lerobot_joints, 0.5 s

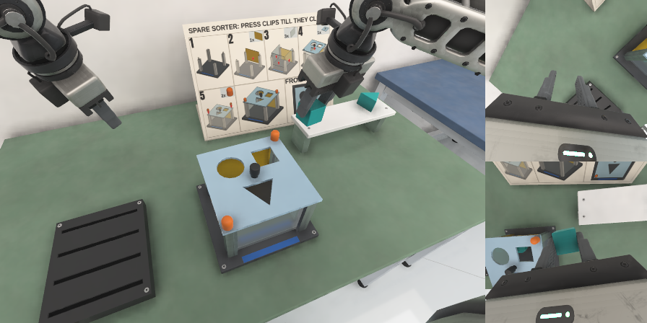R joints 81 60 -71 111 -100 88 34, 469 -254 189, 29 7 -95, 26 -97 0, 39. L joints 105 39 -100 99 -94 75 5, 521 142 205, 34 -6 -94, -79 -55 -25, 38. Torso joints 393. Base. Head -14 48. Camera 117 -19 464, 65 -16 -74, -24 -97 0
{"right_j1.pos": 81.0, "right_j2.pos": 60.4, "right_j3.pos": -70.8, "right_j4.pos": 111.2, "right_j5.pos": -100.2, "right_j6.pos": 87.9, "right_j7.pos": 34.1, "right_grip.pos": 35, "left_j1.pos": 105.2, "left_j2.pos": 38.6, "left_j3.pos": -99.7, "left_j4.pos": 99.2, "left_j5.pos": -93.8, "left_j6.pos": 75.3, "left_j7.pos": 4.9, "left_grip.pos": 34, "t1.pos": 392.7, "forward.pos": 0.0, "left.pos": 0.0, "turn_left.pos": 0.0, "pan.pos": -14.0, "tilt.pos": 48.0}

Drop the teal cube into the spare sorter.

{"right_j1.pos": 82.4, "right_j2.pos": 47.8, "right_j3.pos": -71.8, "right_j4.pos": 122.3, "right_j5.pos": -103.5, "right_j6.pos": 95.7, "right_j7.pos": 63.7, "right_grip.pos": 22, "left_j1.pos": 105.2, "left_j2.pos": 38.5, "left_j3.pos": -99.6, "left_j4.pos": 99.2, "left_j5.pos": -93.8, "left_j6.pos": 75.3, "left_j7.pos": 4.9, "left_grip.pos": 34, "t1.pos": 392.8, "forward.pos": -0.3, "left.pos": 0.0, "turn_left.pos": 0.0, "pan.pos": -14.0, "tilt.pos": 47.9}
